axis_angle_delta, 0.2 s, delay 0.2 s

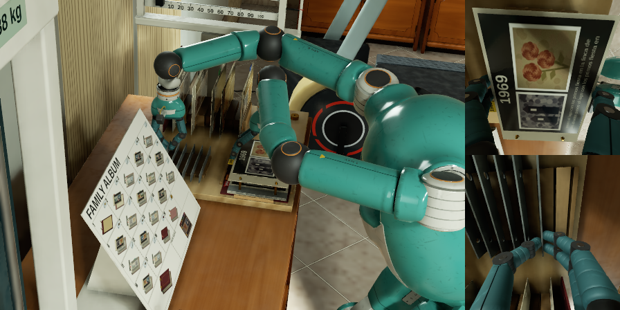R 597 -353 44, -1 0 -100, 96 -29 -1, 0, tips 0 -9 146, 12 8 147, -12 8 147. L 354 -241 56, 1 1 -100, -96 29 -1, 126, tips 0 83 140, 12 -82 141, -12 -82 141. Base. Camera 691 1389 1104, -13 -84 -53, -99 12 5

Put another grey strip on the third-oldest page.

right position: 0.0 0.0 0.0; thumb: 0.0 2.3 -1.3; index: 0.0 -1.8 -1.0; middle: 0.0 -1.8 -1.0
left position: 0.0 0.0 -0.5; thumb: 0.0 -1.2 0.5; index: 0.0 0.9 0.4; middle: 0.0 0.9 0.4
